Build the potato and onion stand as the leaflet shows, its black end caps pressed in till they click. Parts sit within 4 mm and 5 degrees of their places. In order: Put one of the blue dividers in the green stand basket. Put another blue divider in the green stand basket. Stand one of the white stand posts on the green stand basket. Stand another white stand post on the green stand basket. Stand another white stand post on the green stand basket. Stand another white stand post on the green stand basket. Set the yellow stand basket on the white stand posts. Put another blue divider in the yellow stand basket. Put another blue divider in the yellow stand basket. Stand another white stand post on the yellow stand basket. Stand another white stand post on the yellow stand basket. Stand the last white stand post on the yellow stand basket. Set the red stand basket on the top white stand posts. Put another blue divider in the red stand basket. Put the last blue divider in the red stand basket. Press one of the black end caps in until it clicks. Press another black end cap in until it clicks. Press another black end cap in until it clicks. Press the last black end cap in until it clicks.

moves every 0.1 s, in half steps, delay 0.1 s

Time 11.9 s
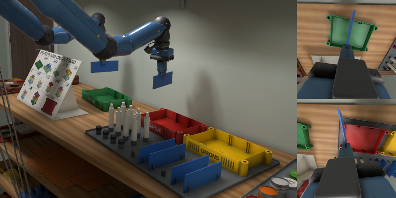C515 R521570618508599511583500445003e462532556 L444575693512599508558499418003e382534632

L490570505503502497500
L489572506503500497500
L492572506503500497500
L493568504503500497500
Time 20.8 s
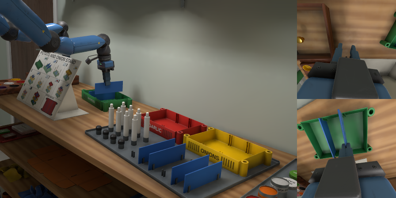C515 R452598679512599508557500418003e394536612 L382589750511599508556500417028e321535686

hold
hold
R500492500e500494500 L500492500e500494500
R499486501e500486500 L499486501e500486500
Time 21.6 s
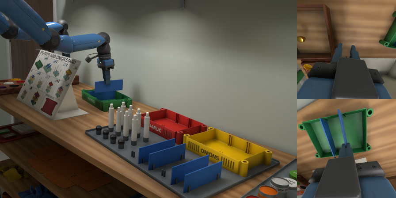C515 R452596678511599508557500418003e394534612 L382587749511599508556500417028e321533686

hold
hold
R503514497504500496500 L500498500
R504528496507500493500
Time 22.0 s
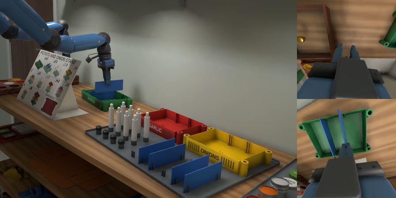C515 R452597679513599509557500418003e394535611 L382587750511599508556500417028e321533686

R503522494
hold
R500500500
hold
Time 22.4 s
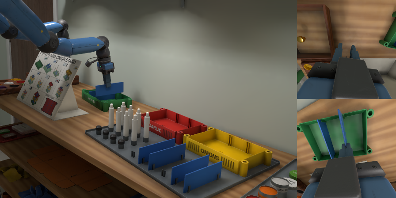C515 R453600678514598511557501418003e393537610 L382587749511599508556500417028e321533686

hold
R499502499499500499500
R499506499
R499510501
R499510501
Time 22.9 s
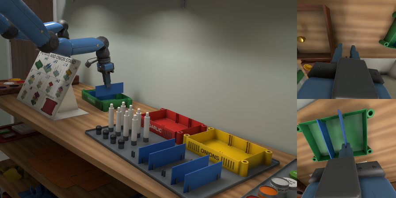C515 R453601678515598510557500418003e393536611 L382587749511599508556500417028e321533686

R497508497
R496506496
R497504497
R500504500497500503500
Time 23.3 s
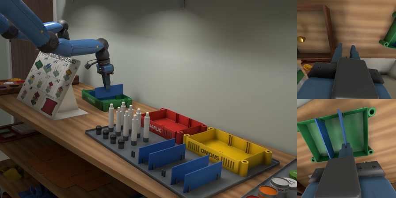C515 R452603678515598510557500418003e393537610 L382587750511599508556500417028e321533686

R501508501497500506500
R501512501497500506500
R501520501
R501526501
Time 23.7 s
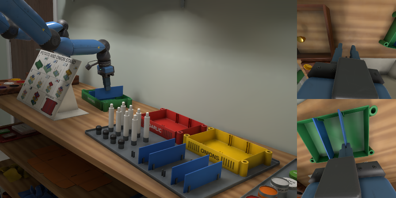C515 R452605678512599508557500418003e396533613 L382587749511599508556500417028e321533686

R500530500
R500530500
R500524500
R501516501
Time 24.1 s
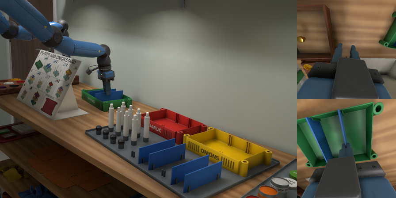C515 R453612678512599508557500418003e397530615 L382587749511599508556500417028e321533686

hold
R499504499
hold
hold
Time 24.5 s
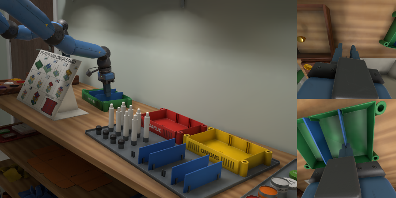C515 R453613678512599508557500418003e398529615 L382587749511599508556500417028e321533686

R500500500
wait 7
R500500500500500500525
hold
hold
hold
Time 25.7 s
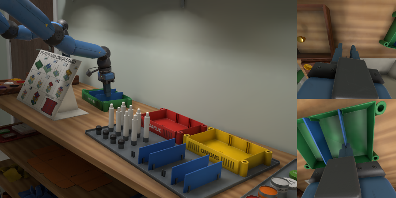C515 R453613678512599508557500418007e398529615 L382587749511599508556500417028e321533686

hold
R500498500
R500494500
R499480499
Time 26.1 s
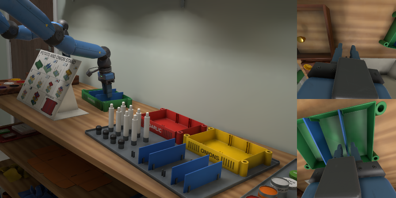C515 R453613678512599508557500418028e398529615 L382587750511599508556500417028e321533686

R497464500500500500510 L500498497500500500510
R494446500501498499500 L501494493501500499500
R487432502503498497500 L505484483503500497500
R472422504505494494500 L513466463505498491500
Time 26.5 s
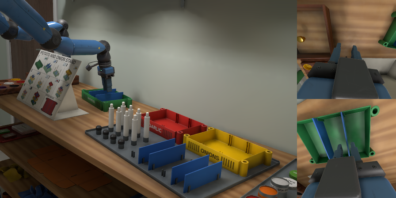C515 R452602679513599509558500418029e394535611 L383585748512599509556501417038e321535685

R458414504510490490500 L521448446508496488500
R448410506512488487500 L525438436510496487500
R444406507511488486500 L529432428511496486500
R442406506511488486500 L530430424511496486500
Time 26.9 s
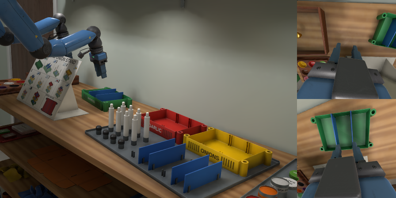C515 R441582680521596519564501424038e384545606 L388572734522596517559501419038e319543675

R442408509514486485500 L530430427511496486500
R444408510514486485500 L530430427512498484500
R444406510512488487500 L530430427511498483500
R441404510512488487500 L530430427509496484500
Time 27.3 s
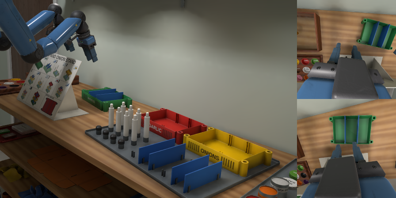C515 R428561682529591531572501430038e377549604 L395557718533591526561501421038e319547666

R442406509512486487500 L530430430511496486500
R455426507511488488500 L524444443508496488500
R468448505508492491500 L517462458505498491500
R483472503 L509480478
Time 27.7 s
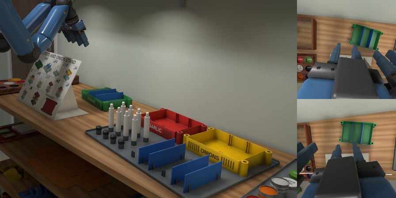C515 R418544683534585541578500437038e373549606 L400544705541585533563500422038e323547659

L503494494501500499500
L501500501
R500500503
hold
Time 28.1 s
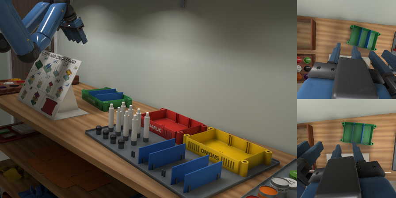C515 R417544684534585541578500437038e373548606 L401544705541585534563500422038e323547659

hold
B500499500
B499496500
B497492500
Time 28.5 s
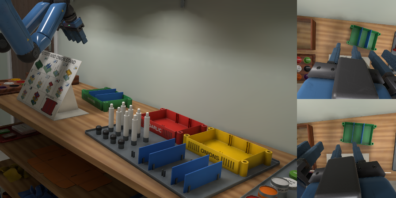C515 R418543683534585541578500437038e374548606 L401544704541585533563500422038e323547658

B495488500
B494483500
B492479500
B491475501
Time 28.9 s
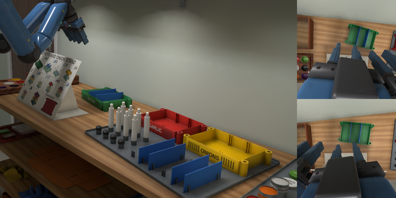C515 R421543676534585541578500437038e377548599 L404544697541585533563500422038e326547652

B490471501
B489467501
B487465500
B486462500
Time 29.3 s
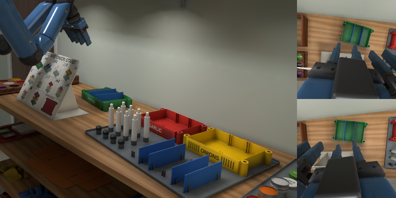C515 R427544663534585541578500437038e383548585 L411544684541585533563500423038e333547638

B485458501
B484455501
B483453500
B482452500
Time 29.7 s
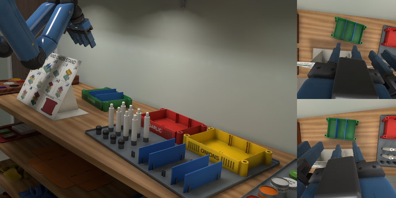C515 R436543644534585541578500437038e392548567 L419544665541585534563500423038e342547619

B482450501
B482449501
B481448501
B481448501
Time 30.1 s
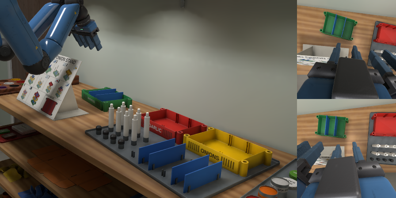C515 R446543623533585541578500438038e403548545 L430544644541585534564500423038e352547598

B481447501
B481448501
B481449501
B482450500
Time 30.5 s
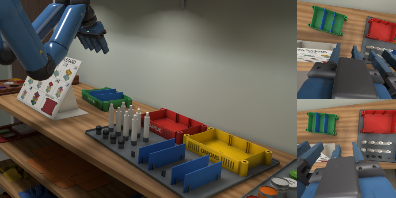C515 R457543601533585542578500438038e413548523 L440543621541585534564500423038e362547575

B483450500
B483453501
B484455501
B485457501
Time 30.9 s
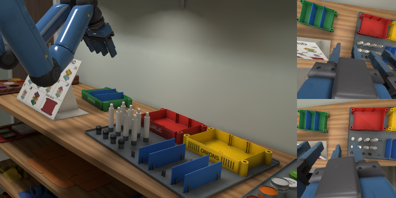C515 R467543581533585542578500438038e423548503 L450544601541585534564500423038e372547555

B486460501
B486463500
B487466500
B489470501
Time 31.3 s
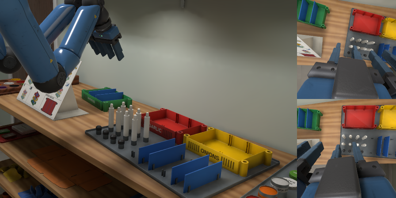C515 R474543565533585542578500438038e431548487 L458543585541585534564500423038e380547539

B491474501
B492478500
B493482500
B495486500
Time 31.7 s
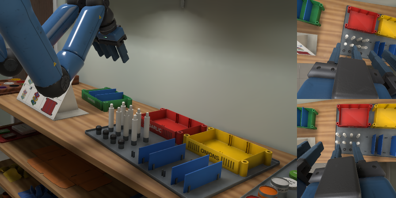C515 R479543555533585542579500438038e436548477 L462543576541585534564500423038e385547530

B497490500
R499500501 B498495500
hold
hold
